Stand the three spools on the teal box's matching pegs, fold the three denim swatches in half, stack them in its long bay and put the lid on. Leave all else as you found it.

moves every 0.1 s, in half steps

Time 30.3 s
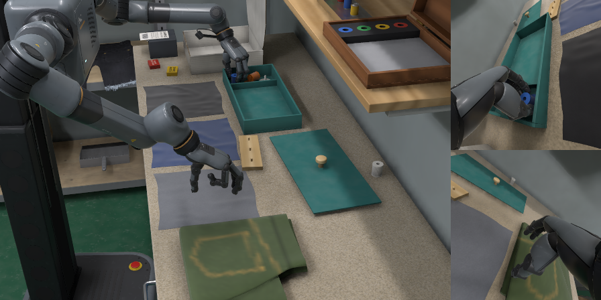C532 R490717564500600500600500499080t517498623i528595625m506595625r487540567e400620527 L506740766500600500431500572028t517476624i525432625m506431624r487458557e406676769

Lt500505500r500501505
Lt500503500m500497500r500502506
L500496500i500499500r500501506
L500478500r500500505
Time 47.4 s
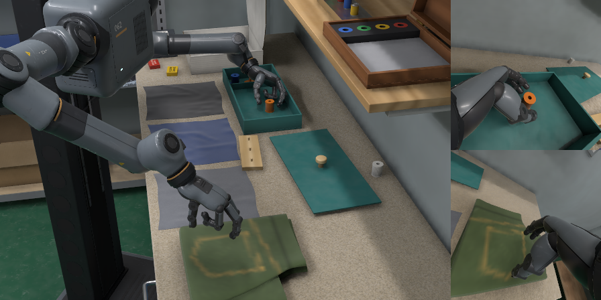C532 R490717526500600500594500467080t517498623i528595625m506595625r487540567e392620519 L533740716497562422401488494051t517487623i527419625m506420625r487460567e424692739

L502490494535510497500
L503490495535510497500m500499500
L502492494534510496500
L502492494534510496500m500498500
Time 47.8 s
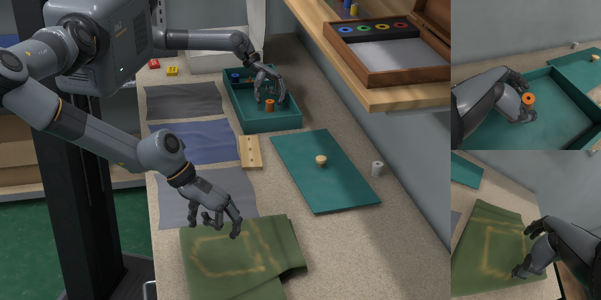C532 R490717526500600500594500467080t517498623i528595625m506595625r487540567e392620519 L533738716494581441400492499052t517487623i527419625m506419624r487460567e423688743

L500492493534510496500
L500490493534510496500
L500492493532508495500
L500492493533508493500m500501500
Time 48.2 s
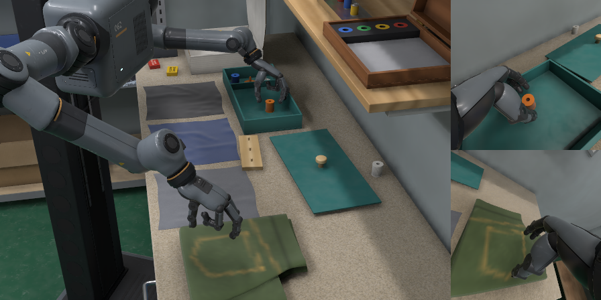C532 R490717526500600500594500467080t517498623i528595625m506595625r487540567e392620519 L534737715494593464400495504052t517487623i527419625m506418624r487460567e423686744

L498494492535508494500
L498494492535508494500
L500492493533508493500
L500494493532506492500
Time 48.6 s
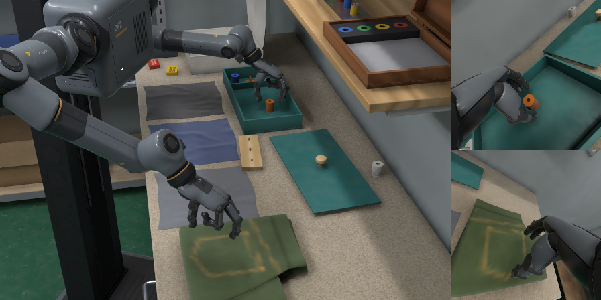C532 R490717526500600500594500467080t517498623i528595625m506595625r487540567e392620519 L533736714497599486400498508052t517487623i527419625m506419624r487460567e423686744

L500496493524506492500
L501498496517504497500
L498498499
hold
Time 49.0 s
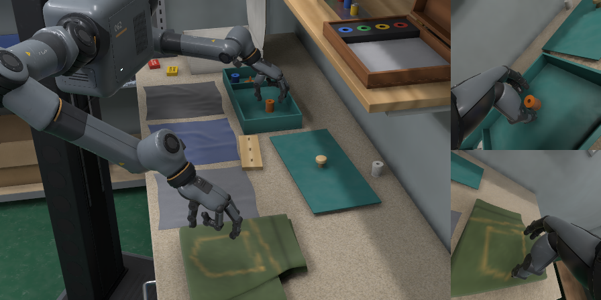C532 R490717526500600500594500467080t517498623i528595625m506595625r487540567e392620519 L534735714500600500401500511052t517487623i527419625m506419624r487460567e424687744

L500500500500500500500
hold
L500502500t500497500i500503500m500502500
L500510500t500495500i500505500m500505500
L500516500t500495500
L500518500t500496500i500504500m500505500
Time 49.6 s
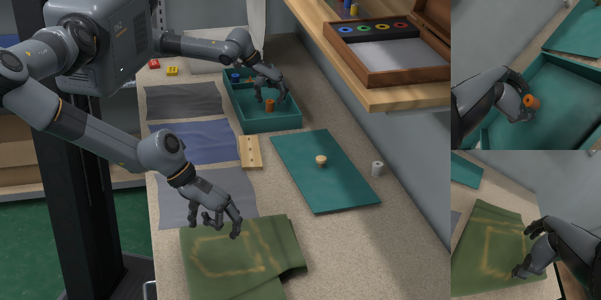C532 R490717526500600500594500467080t517498623i528595625m506595625r487540567e392620519 L533737714500600500401500511044t517483623i526423625m506423624r487460567e424688743

L502516501t500497500i500502500m500501500
L502510501t500499500i500502500m500501500
L500504500t500498500i500502500m500501500
Lt500493499i500504499m500504499r500500498
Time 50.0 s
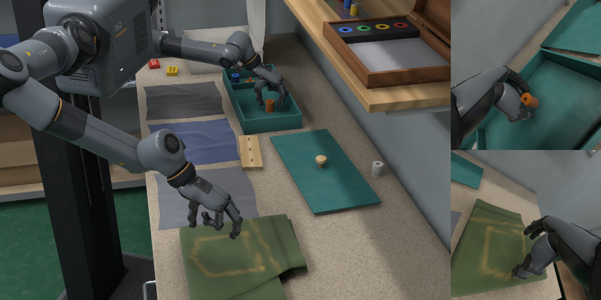C532 R490717526500600500594500467080t517498623i528595625m506595625r487540567e392620519 L534739714500600500401500511039t517481623i526426625m506425624r487460567e424688742

Lt500499500i500501500m500501500r500501500
Lt500495500i500503500m500502500r500500499
Lt500498501i500503501m500503501r500500501
Lt500498500i500501500m500501500
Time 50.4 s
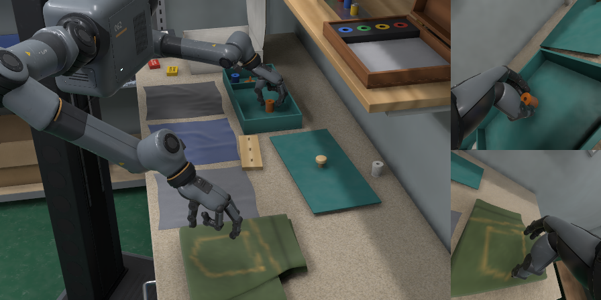C532 R490717526500600500594500467080t517498623i528595625m506595625r487540567e392620519 L534739714500600500401500511031t517476623i526429625m506428624r487460566e424688742

Lt501492498i500504499m500504499r500500499
Lt500499500i500502500m500501500r500500501
Lt500499500i500502500m500502500
Lt500504501i500499500m500503501r500500501
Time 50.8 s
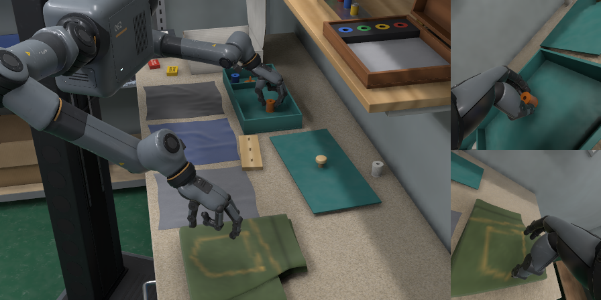C532 R490717526500600500594500467080t517498623i528595625m506595625r487540567e392620519 L534739714500600500401500511026t517474623i525432625m506431624r487460567e424688742

Lm500504500
Lt500502500m500504500
Lm500505500
Li500499500m500505500
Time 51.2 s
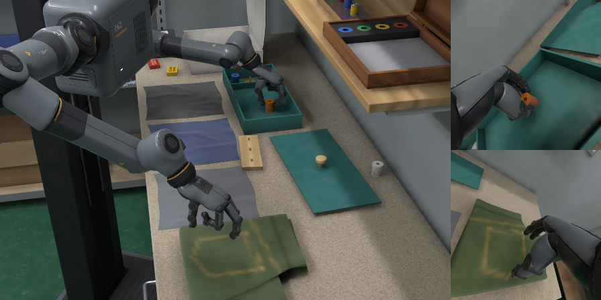C532 R490717526500600500594500467080t517498623i528595625m506595625r487540567e392620519 L534739714500600500401500511027t517476624i526431624m506435625r487460567e424688742

Lt500497500i500501500m500500499
Lt500492499i500502500m500500499r500500498
Lr500500497
Li500502500m500503499r500500497
